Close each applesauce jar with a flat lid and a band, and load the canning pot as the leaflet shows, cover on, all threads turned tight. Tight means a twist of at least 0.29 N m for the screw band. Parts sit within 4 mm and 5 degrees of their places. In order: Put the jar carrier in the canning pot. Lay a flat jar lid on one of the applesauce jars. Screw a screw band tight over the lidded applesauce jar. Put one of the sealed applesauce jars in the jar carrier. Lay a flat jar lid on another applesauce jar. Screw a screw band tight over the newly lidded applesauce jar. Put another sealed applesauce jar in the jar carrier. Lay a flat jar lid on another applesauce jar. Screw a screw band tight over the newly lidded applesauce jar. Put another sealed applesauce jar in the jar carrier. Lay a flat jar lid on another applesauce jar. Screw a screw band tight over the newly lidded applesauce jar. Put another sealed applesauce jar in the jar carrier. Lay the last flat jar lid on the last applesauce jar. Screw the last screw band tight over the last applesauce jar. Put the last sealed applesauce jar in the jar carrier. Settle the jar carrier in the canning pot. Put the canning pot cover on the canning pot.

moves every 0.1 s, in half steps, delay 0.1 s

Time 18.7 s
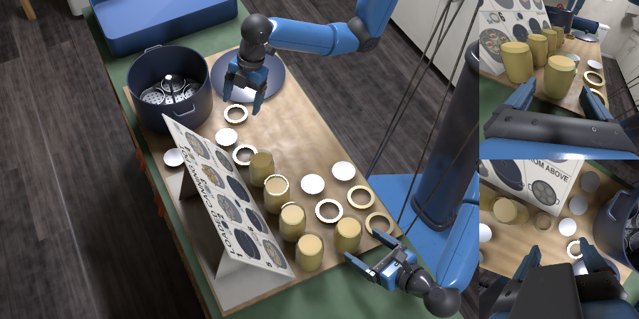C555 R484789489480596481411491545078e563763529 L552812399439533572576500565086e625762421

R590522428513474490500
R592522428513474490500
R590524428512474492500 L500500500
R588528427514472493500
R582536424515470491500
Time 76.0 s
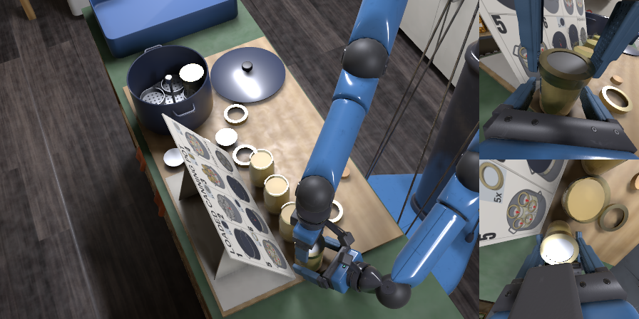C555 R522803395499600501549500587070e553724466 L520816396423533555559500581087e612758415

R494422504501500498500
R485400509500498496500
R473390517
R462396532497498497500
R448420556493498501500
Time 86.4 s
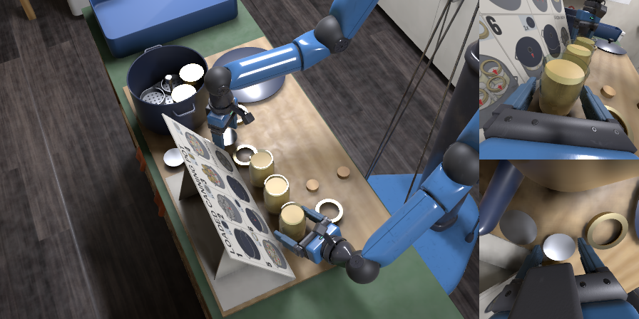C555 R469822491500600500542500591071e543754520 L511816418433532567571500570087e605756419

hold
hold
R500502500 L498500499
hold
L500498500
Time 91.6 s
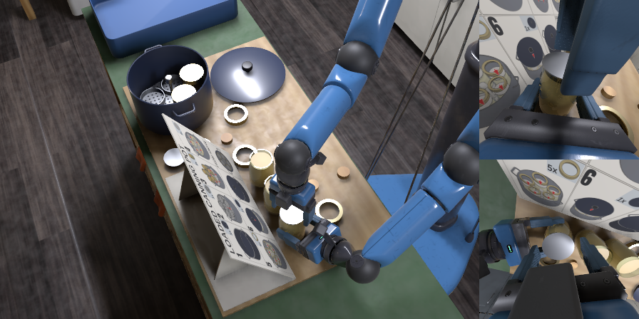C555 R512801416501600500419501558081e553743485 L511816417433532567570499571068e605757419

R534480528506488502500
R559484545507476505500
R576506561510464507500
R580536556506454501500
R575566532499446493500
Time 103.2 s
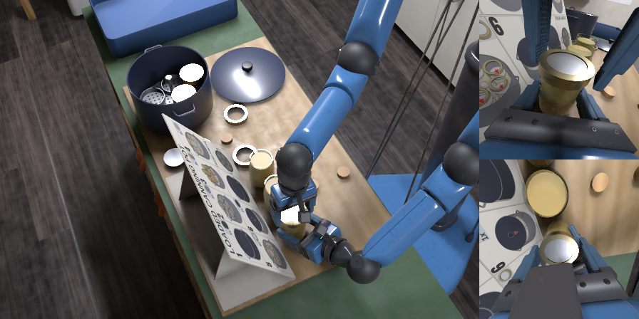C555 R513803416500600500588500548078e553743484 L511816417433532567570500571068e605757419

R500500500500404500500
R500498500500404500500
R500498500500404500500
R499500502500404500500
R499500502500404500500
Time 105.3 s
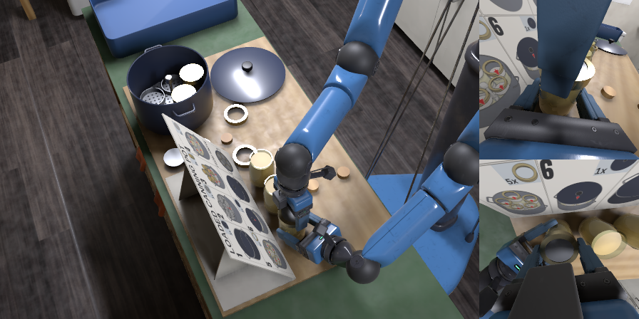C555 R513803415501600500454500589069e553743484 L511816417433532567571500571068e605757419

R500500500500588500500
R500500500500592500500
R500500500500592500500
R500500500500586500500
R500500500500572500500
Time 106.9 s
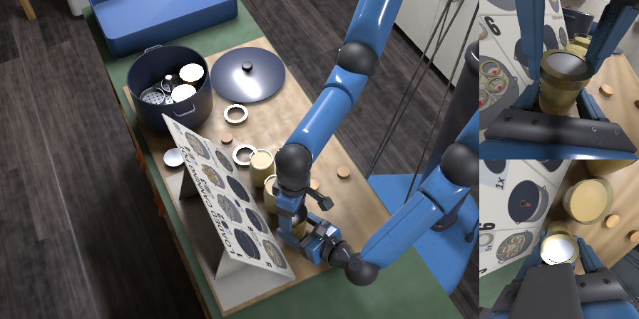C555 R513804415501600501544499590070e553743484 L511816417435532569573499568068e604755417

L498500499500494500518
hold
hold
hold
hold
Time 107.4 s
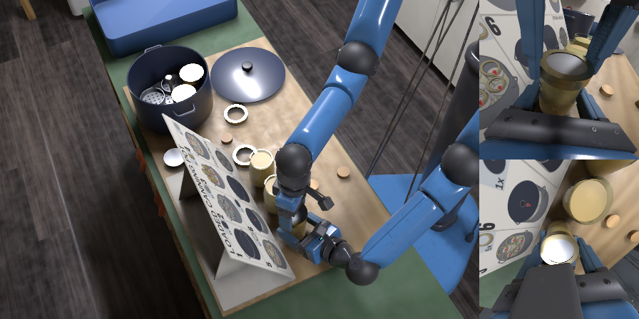C555 R513804416501600500545499589070e553743484 L511816417435532569572499569071e604756418

hold
R500496500
R500478500
R498452499
R494422499500500496500
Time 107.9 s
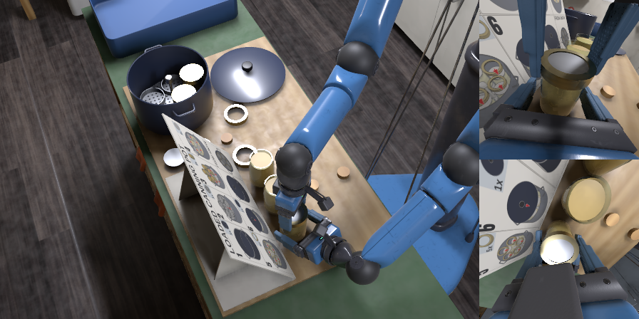C555 R513802415501600500546499589070e553743484 L511816417433532568571499570086e605756419

R485398500499502491500
R456398505499506491500
R431410514502510490500
R410432531506514487500
R404452546509514484500
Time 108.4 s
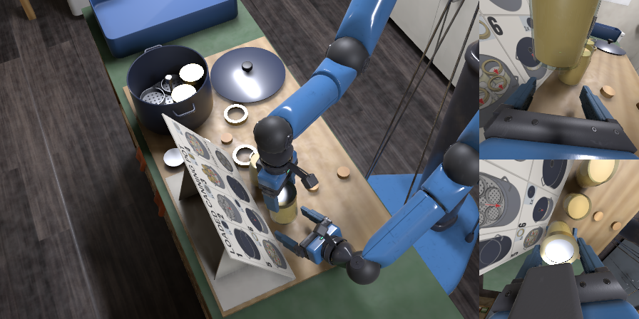C555 R504779417508600501550495586070e544735481 L511816417433532568571499570086e605756419

R407468565511512481500
R413474576511510481500
R422476586510512482500
R430478592510512482500
R437482597507512483500
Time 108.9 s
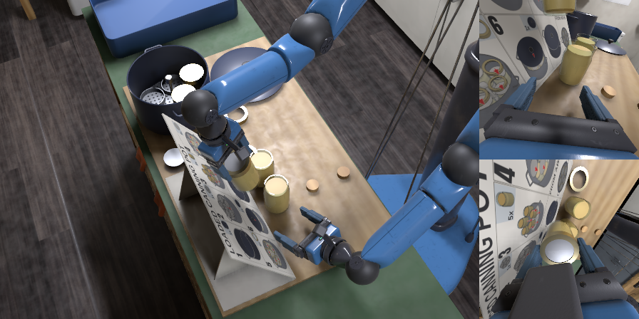C555 R478770435526596508558478579070e523718483 L511816417433532567571499570086e605756419

R438480600506512487500
R439482602508512492500
R439482602508514497500
R439484602507514505500
R437484601506516511500
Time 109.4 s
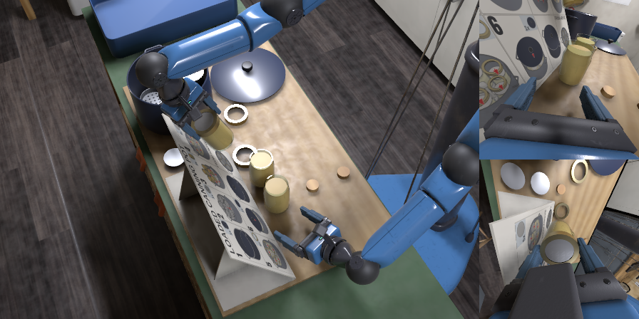C555 R460766462537592511564466569070e509706495 L511816417433532568571499570086e605756419

R435484601507516514500
R432484602507518518500
R433486600505520524500
R435488601502520527500
R440490605496522529500
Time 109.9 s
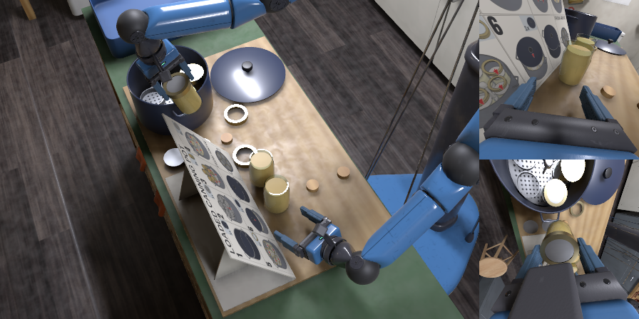C555 R441763490523597510579475555070e503709509 L511816417433532568571499570086e605756419

R447494608493522527500
R460498609488520523500
R470500611486520518500
R484500613492518508500 L502498501
R497500610500514500500
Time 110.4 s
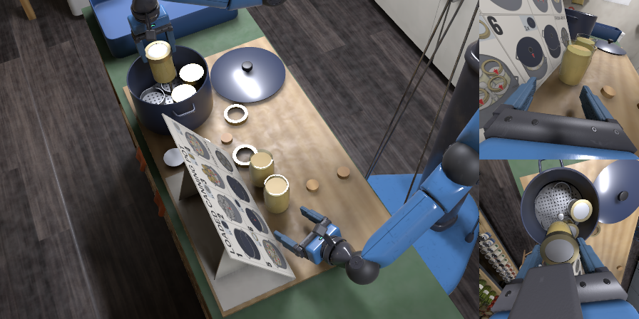C555 R427763520501600499592499539070e505720528 L511816417433532568571499570086e605756419

R498502591503512499500
R498502566503510499500
R498500534
hold
hold
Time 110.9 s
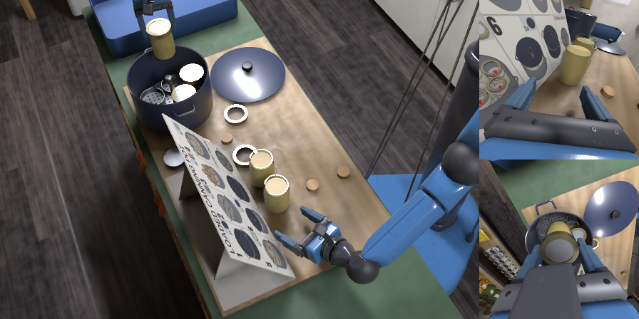C555 R426764542502600499596498529070e504718539 L511816418433532567571499570086e605756419

R503494499
hold
hold
L502498501
R504494500
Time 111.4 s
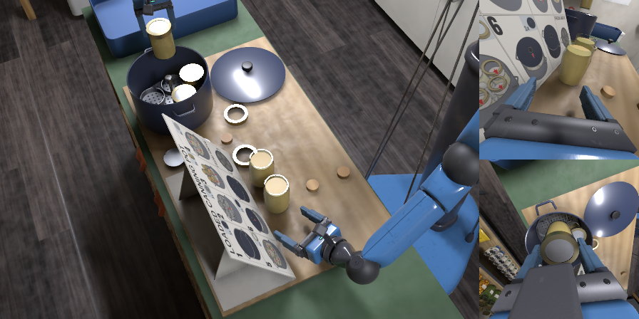C555 R426764542502600499596499529070e504718539 L511816417433532567571499570086e605756419

hold
hold
hold
R504518502501500503500
R506540502 L502498501
R504552502
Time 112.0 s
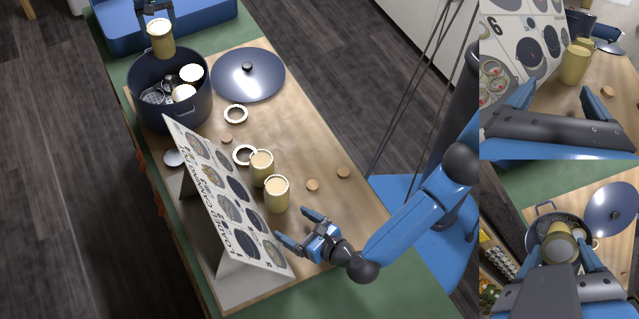C555 R426766542501600500596499529070e505720539 L511816417433532568571499570086e605756419

R502552501500502500500
R502554501
R502554501
R502554501
R503554499
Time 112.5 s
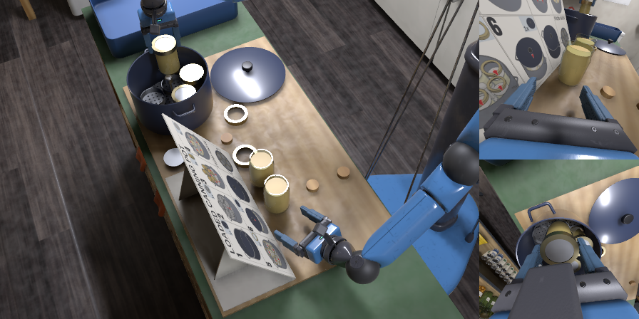C555 R426782542501600500596499528070e506723539 L511816418433532567571499570086e605756419

R503546499
R500536500
R500518500
hold
hold
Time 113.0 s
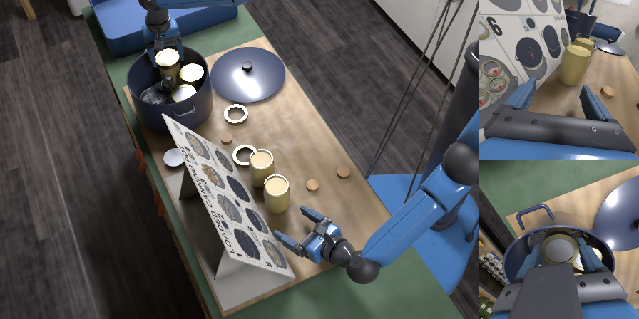C555 R426794542501600500596499528070e505720539 L511816418433532567571499570086e605756419

hold
hold
hold
R502506501501500503500
R503516503
R504520502498498504500
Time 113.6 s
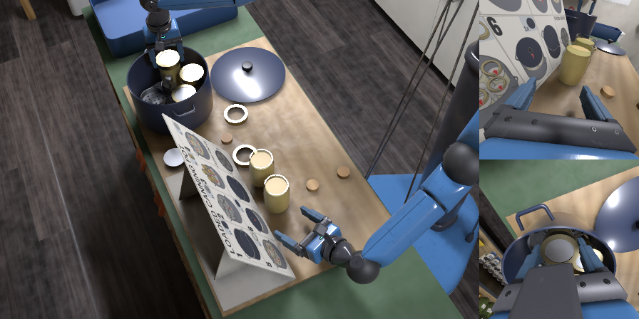C555 R427796542500600500596500528070e505721539 L511816418433532567571499570086e605756419

R502516501499498506500
R504518500
R504514500501500503500
R503506499
hold
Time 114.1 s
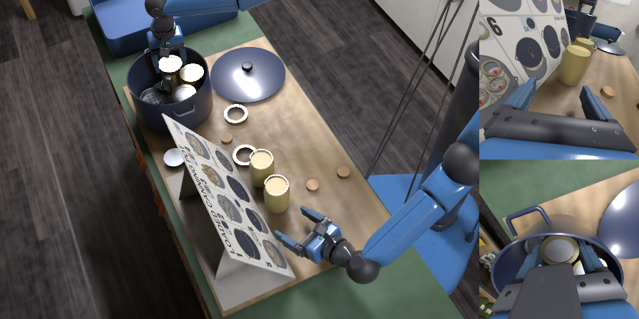C555 R427801543497600500596503529070e507724539 L511816418433532567571499570086e605756419

hold
hold
R500498500
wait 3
R502496501
hold
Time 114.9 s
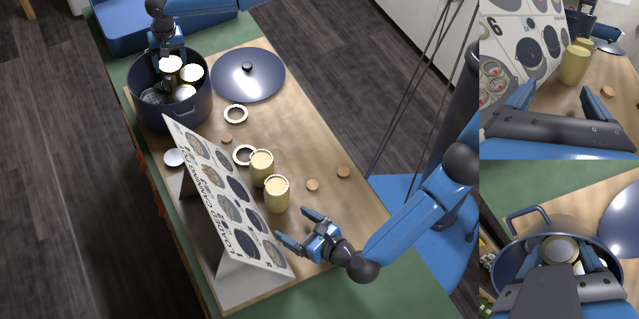C555 R427801543497600500596503529070e507724539 L511816418433532567571499570086e605756419

hold
hold
R501498498500500500510
R501498498500500500506
hold
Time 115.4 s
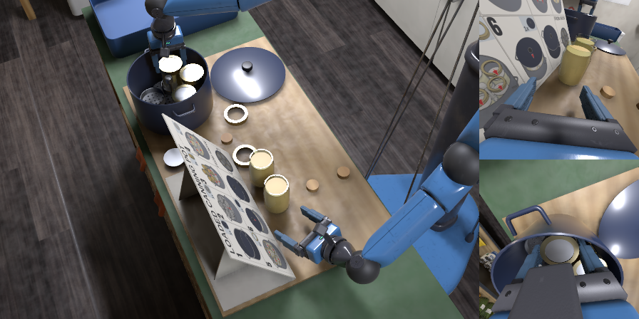C555 R427801543497600500596503529070e508725539 L511816418433532567571499570086e605756419

hold
R503494499 L506496496
R509472493 L520484483498502499500
R519452480 L533470468
R531446452498498504500 L539456454
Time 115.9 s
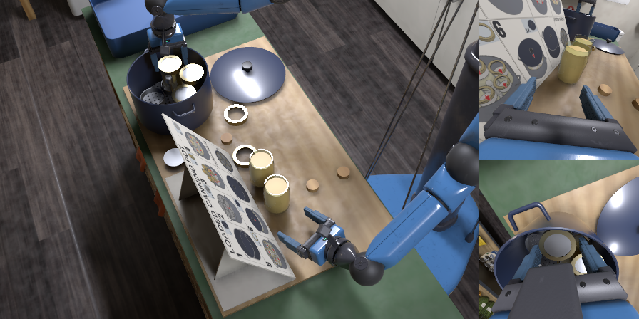C555 R428797541496600500596503529076e509727539 L514814415434533568571500570086e607757419

R540446426497498507500 L542450442498500499500
R545452406497500507500 L538444431
R544458393498502506500 L537438424502500501500
R540464387498500504500 L533438423
R537466383498500504500 L529442428502500501500
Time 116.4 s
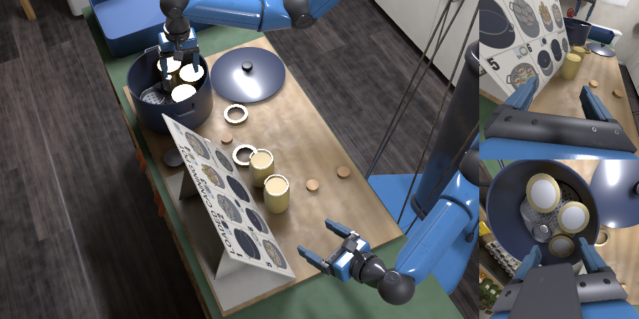C555 R440783518490599498595510529076e522742530 L525798397434533567571500570086e614759417

R536466385498502504500 L522450440
R536468391498500506500 L516462457
R532474409497500503500 L510478476
R525480432497500501500 L505492493
R511488463 L502498501502500501500
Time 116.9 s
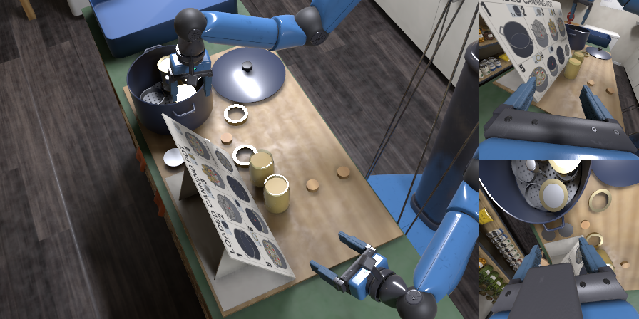C555 R449775489486599497595514529076e528744517 L530789385434532567571500570086e614756410

R503496488
hold
hold
L500500500
R502498501
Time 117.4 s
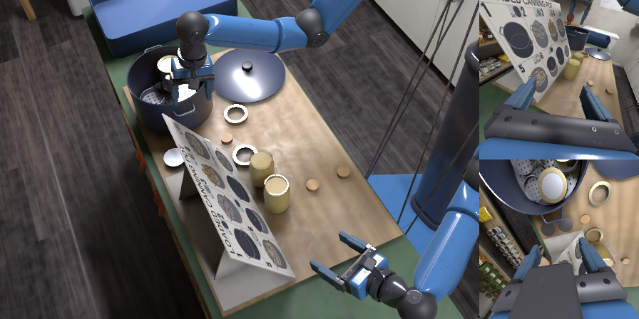C555 R450774486486599496595514529076e529744515 L530788385433532568571499570086e614756410

hold
L498500499
L498500499
L500500500
hold
hold
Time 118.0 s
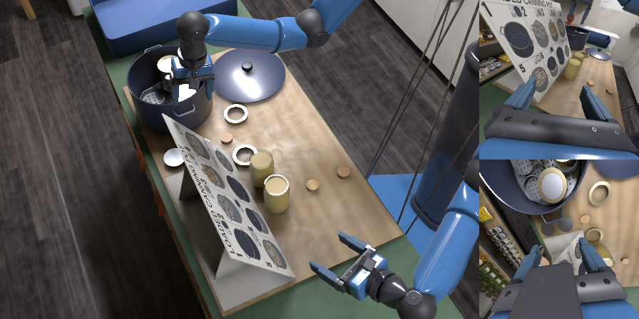C555 R450774486486599496595514529076e529744515 L529789385433532568571499570086e614756409

B500498500
B499490500
B498478499
B498467499
B497458499
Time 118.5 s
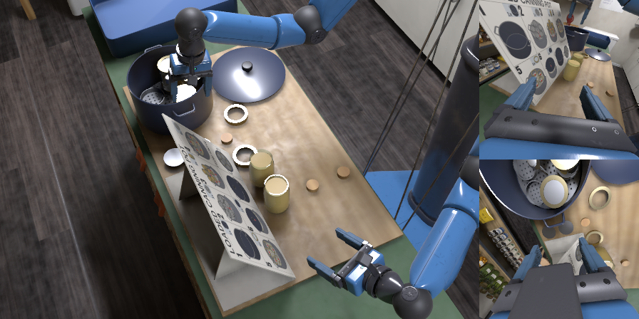C555 R448774491486599497595515529076e527744520 L527789389433531568571499570086e612756414

B496452498
B496450498
B497452498
B497457499
B497466499
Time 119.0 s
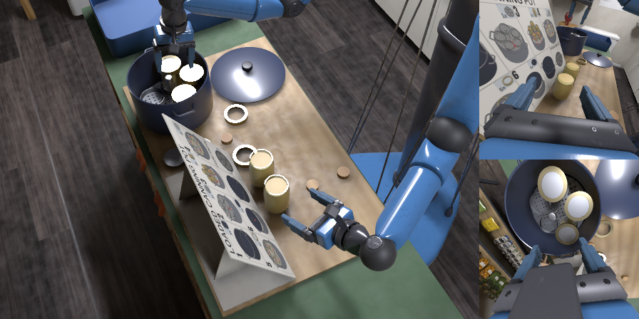C555 R436774519486599496595514528076e515744544 L514788416434532568572499570086e600756437

B498477499
B499488500
hold
hold
hold
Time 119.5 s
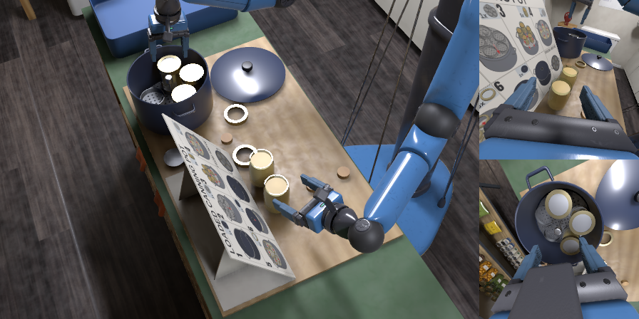C555 R432774526486599496595514528076e511744554 L511789424434532568572499570086e595756447

hold
hold
hold
hold
hold
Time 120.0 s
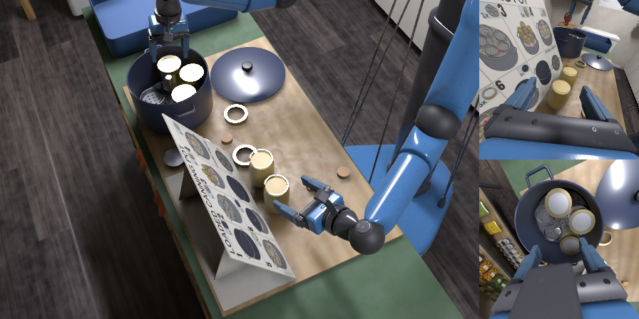C555 R432774526486599496595514528076e511744554 L511789423434532568572499570086e595756447

hold
hold
R500506500e500506500 L500506500e500506500
R499522502e500522500 L499520502e500522500
R499536502e500536500 L499536502e500536500
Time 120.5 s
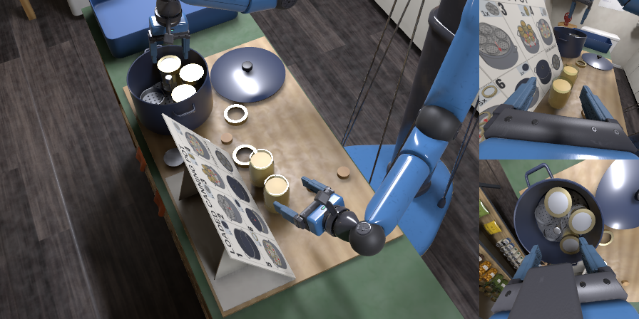C555 R432775525486599496595515528076e511745554 L511790423434532568572499570086e595756447

R500542500e500542500 L500542500e500542500
R500540500e500542500 L500538500e500542500
R500528500e500532500 L501528498e500532500
hold
hold
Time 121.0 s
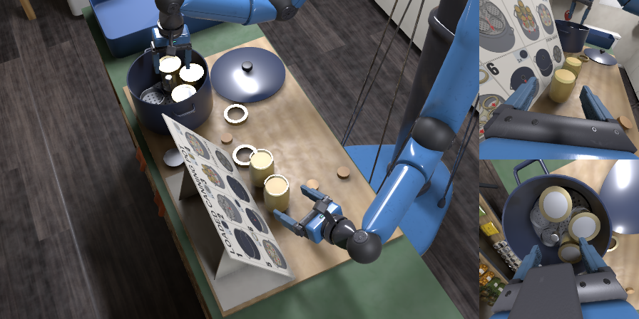C555 R432785526486599496595514528076e511755554 L511800423434532568572499570086e595767447

hold
R502502501
hold
R506500496500502500495 L501506503
R524496480495510502500 L505532513
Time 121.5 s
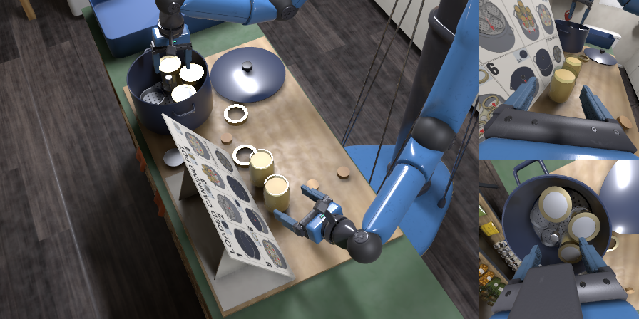C555 R432785526486599496595515528076e511755554 L511800423434532568572499570086e595767447

R544492462489518506500 L507554525498500499500
R566490448483526508500 L498554530
R580494436477530508500 L489542526
R582504431472534510500 L492522514
R580514430468536513500 L498506504
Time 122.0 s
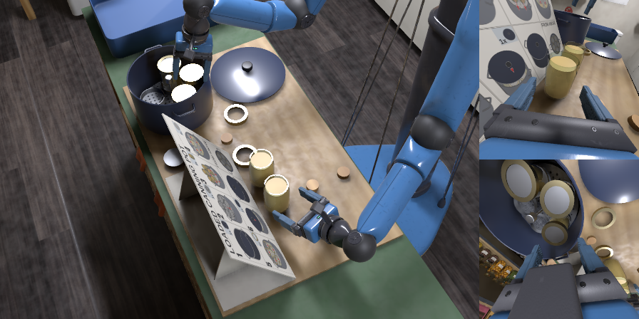C555 R448784513477596485597523503071e523763553 L510812429434532568572499570086e595768449

R571524435465534511500
R559534445463532510500
R541544459465530507500
R524552469465528500500
R506562472462528497500
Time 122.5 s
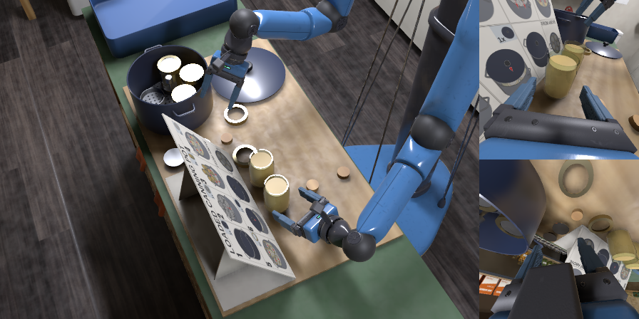C555 R465793498462586465590526464071e546773560 L510812429434532568572500570086e595768449

R488572471459530495500
R470574468457528493500
R459570469464524493500
R458556476476518496500
R466540483487510499500
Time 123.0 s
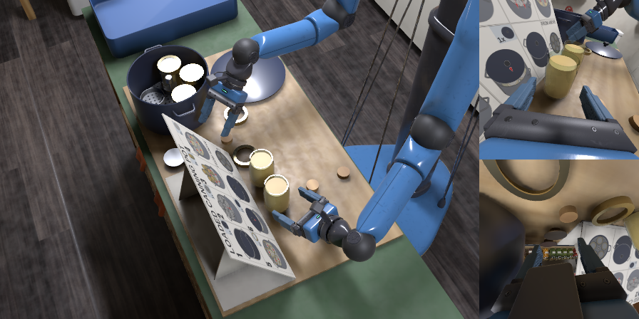C555 R459812489456573447578503438071e552775564 L510812429434532568572500570086e595768449

R482520492496504500500 L500500500
R494504499
hold
hold
hold
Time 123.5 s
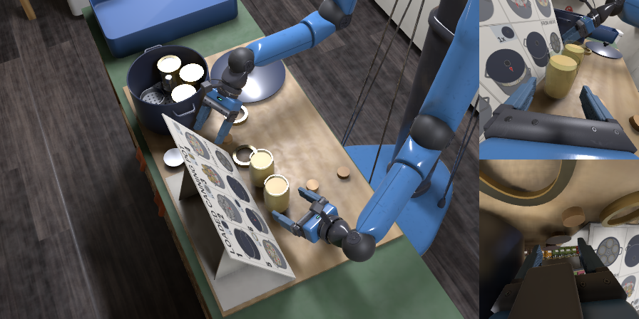C555 R456815487454571446576500435071e549774563 L510812429434532568572500570086e595768449

hold
R496502498 L499500502
hold
hold
R498502499 L497500503
R489512489 L483508519
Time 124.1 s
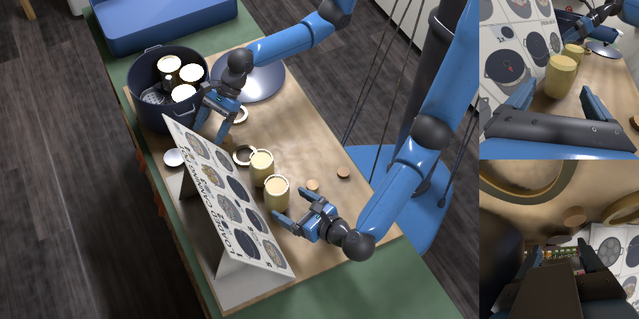C555 R455816487454571446576500435071e549774563 L510812429434532568572500570086e595768449

R479522478 L468516534499498502500
R475524476 L462518538
R482522481 L466514533
R491512490 L481508520
hold
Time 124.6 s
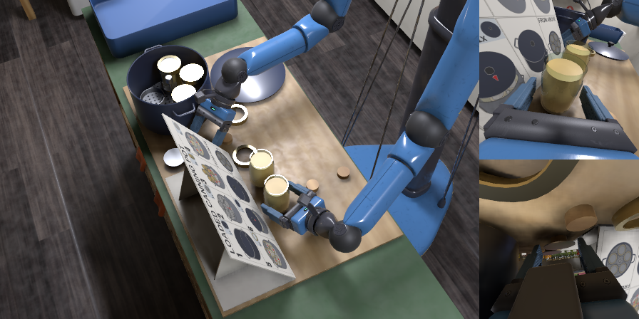C555 R450821482454571446576500435071e543772559 L502816437433532567571500570086e592768452

R502498501
hold
R500500500
hold
R500500500500500500487 L500500500500500500460
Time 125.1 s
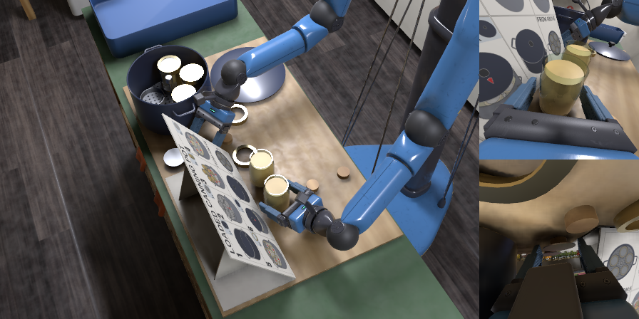C555 R450821482454571446576500435071e543772558 L501816438433532567571500570086e592768452

L500500500500500500460
L502498501500500500460
hold
L500500500500500500460
L500500500500500500460
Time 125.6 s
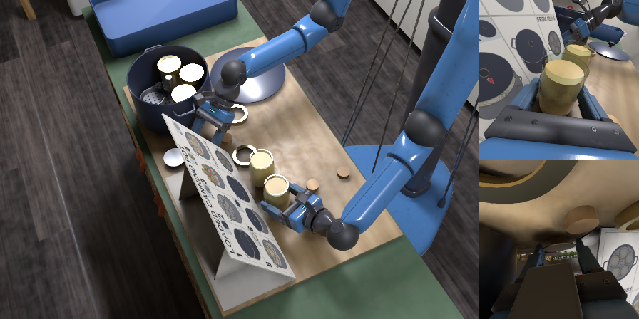C555 R450822482454571446576500435062e543772558 L501816438433532567571500570068e592768452

L500500500500500500490
R498500499500500500495 L500500500500500500490
R508490508502500501500 L500500500500500500490
R523472523508498501500
R543458532510492502500
